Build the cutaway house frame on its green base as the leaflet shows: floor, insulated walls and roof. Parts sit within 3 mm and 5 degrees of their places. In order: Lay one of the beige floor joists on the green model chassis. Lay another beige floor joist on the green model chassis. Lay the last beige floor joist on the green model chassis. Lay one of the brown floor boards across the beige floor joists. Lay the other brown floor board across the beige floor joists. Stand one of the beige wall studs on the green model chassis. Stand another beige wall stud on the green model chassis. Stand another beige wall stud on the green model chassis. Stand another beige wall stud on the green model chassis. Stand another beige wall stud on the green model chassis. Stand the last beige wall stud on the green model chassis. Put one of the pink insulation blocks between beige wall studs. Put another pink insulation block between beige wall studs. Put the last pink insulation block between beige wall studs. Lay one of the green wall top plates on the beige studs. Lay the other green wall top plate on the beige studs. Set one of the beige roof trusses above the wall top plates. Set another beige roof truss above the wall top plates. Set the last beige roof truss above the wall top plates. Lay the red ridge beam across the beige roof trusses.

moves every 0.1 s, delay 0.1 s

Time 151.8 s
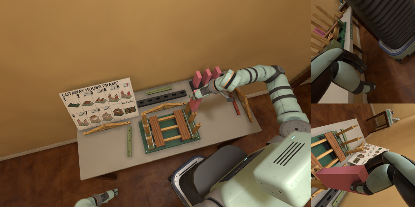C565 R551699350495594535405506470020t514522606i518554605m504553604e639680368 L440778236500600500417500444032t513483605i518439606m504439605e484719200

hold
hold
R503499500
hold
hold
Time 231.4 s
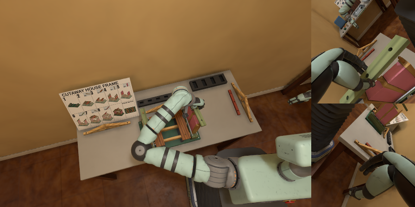C565 R720763371500600500400500493041t513512605i517566605m504566605e743712304 L553721343502600501403503474023t514477605i517442606m503443609e486693282

hold
hold
hold
hold
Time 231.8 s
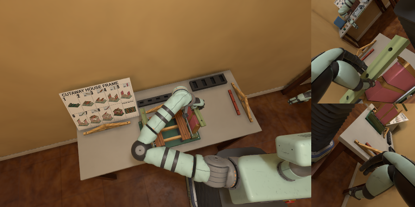C565 R721763371500600500400500493041t513512605i517566605m504566605e743711304 L554720342502600501403502474023t514477605i517442606m503443609e486693282

hold
L499499499
L499499499
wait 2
L500500499502503500500
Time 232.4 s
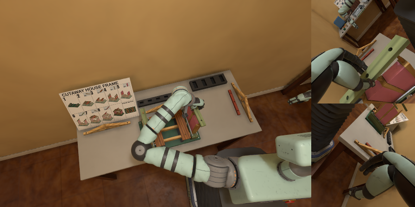C565 R721763371500600500400500493041t513512605i517566605m504566605e743712304 L553721343502600501403502474023t514477605i517442606m503443609e486693282

L501502498504506500500e501511502
L501504498503504499500
L500504498
hold
